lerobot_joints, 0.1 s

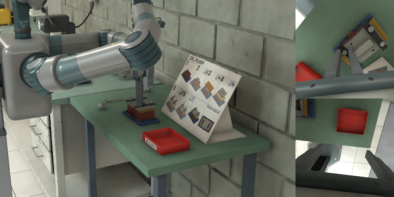R joints 122 57 -91 125 -60 101 -109, 428 -282 280, 0 0 -100, 0 -100 0, 128. L joints 89 12 -83 103 90 -97 -123, 525 -37 93, 0 0 -100, 55 83 0, 21. Torso joints 650. Camera -258 -1834 756, 40 86 -31, 91 -42 0
{"right_j1.pos": 122.4, "right_j2.pos": 56.9, "right_j3.pos": -90.6, "right_j4.pos": 124.5, "right_j5.pos": -59.9, "right_j6.pos": 101.4, "right_j7.pos": -109.4, "right_grip.pos": 100, "left_j1.pos": 88.9, "left_j2.pos": 12.3, "left_j3.pos": -83.2, "left_j4.pos": 103.5, "left_j5.pos": 90.3, "left_j6.pos": -96.7, "left_j7.pos": -122.6, "left_grip.pos": 16, "t1.pos": 650.3}

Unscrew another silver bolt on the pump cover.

{"right_j1.pos": 122.5, "right_j2.pos": 56.8, "right_j3.pos": -90.6, "right_j4.pos": 124.5, "right_j5.pos": -59.9, "right_j6.pos": 101.4, "right_j7.pos": -109.4, "right_grip.pos": 100, "left_j1.pos": 88.7, "left_j2.pos": 12.4, "left_j3.pos": -82.8, "left_j4.pos": 103.5, "left_j5.pos": 90.3, "left_j6.pos": -96.9, "left_j7.pos": -147.9, "left_grip.pos": 16, "t1.pos": 650.2}
